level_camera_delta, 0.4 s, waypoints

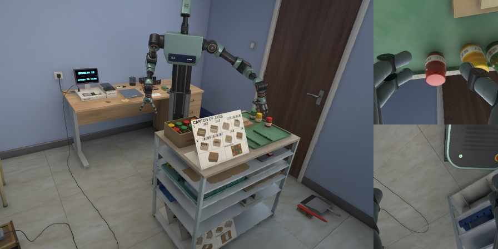R -280 949 2116, 1 100 0, 100 -1 5, 126, tips 0 -75 146, 12 74 147, -12 74 147. L 671 739 1819, 26 95 14, -40 -2 92, 57, tips 0 38 146, 12 -36 146, -12 -36 146. Base. Camera 1751, 4 45 89, 100 -9 0

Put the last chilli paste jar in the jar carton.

R500500500i500500500m500500500 L587513543500468494501t500500500i500500500m500500500 B500500500
